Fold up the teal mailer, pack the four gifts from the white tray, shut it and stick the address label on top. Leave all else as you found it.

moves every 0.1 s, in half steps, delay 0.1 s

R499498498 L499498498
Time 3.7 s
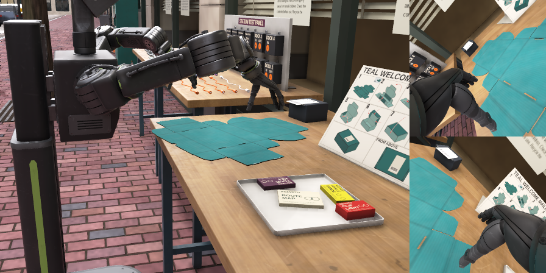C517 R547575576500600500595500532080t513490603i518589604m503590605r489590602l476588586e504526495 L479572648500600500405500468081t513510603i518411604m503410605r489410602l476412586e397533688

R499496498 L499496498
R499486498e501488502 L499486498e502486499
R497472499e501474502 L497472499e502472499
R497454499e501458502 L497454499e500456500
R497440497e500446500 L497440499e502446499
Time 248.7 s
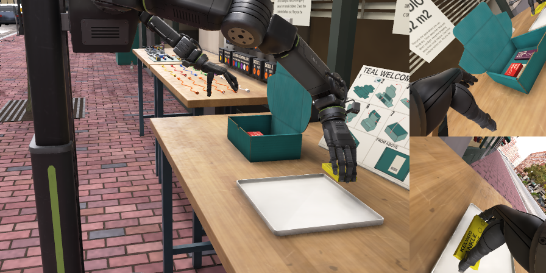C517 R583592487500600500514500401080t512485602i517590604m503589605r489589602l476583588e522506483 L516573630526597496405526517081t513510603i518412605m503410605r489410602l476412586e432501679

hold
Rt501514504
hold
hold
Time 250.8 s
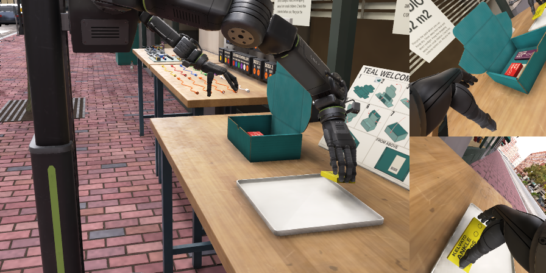C517 R583592487500600500514500401079t512493604i517585605m503585606r489586603l476583588e522506483 L516573630526597496405526517081t513510603i518412605m503410605r489410602l476412586e432501679

Rt501509502l500497501
Rt500497498i500502499m500499499r500500499l500504498
Rt500495498i500502499m500496500r500498499l500503499
Rt500495498i500501499m500496500r500497499l500501500
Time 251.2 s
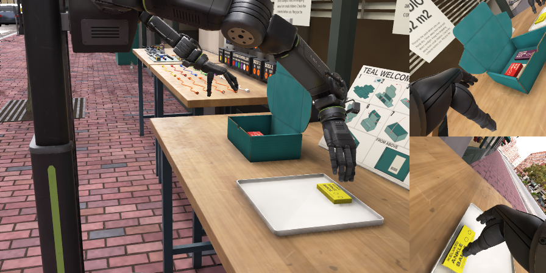C517 R583592487500600500514500401065t513503607i517580607m503581606r489587603l476582589e522506483 L516573630526597496405526517081t513510603i518412605m503410605r489410602l476412586e432501679

Rt500501499i500497499m500495500r500496500l500499501
Rt500503500m500495500r500495500l500497502
Rt500504500i500497500m500495500r500495500l500496502
Rt500504500i500495500m500495500r500495500l500496502
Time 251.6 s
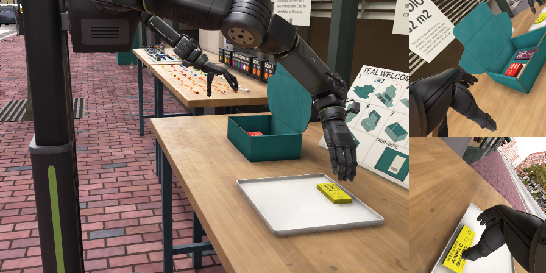C517 R583592487500600500514500401065t513500605i517579605m503576605r490582602l476583588e522506483 L516573630526597496405526517081t513510603i518412605m503410605r489410602l476412586e432501679

Rt500504500i500495500m500495500r500495500
Rt500504500i500496500m500495500r500495500l501496502
Rt500504500i500495500m500495500r500495500l501496502
Rt500504500i500495500m500495500r500495500l500496501
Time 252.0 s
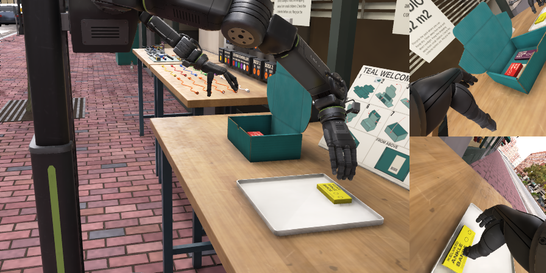C517 R583592487500600500514500401055t513505605i517574605m503570606r490576602l477579590e522506483 L516573630526597496405526517081t513510603i518412605m503410605r489410602l476412586e432501679

Rt500504500i500495500m500495500r500495500l500495501
Rt500504500i500495500m500495500r500495500l500496500
Rt500504500i500495500m500494500r500495500l500499499
Rt500504500i500495500m500494500r500495500l499501499
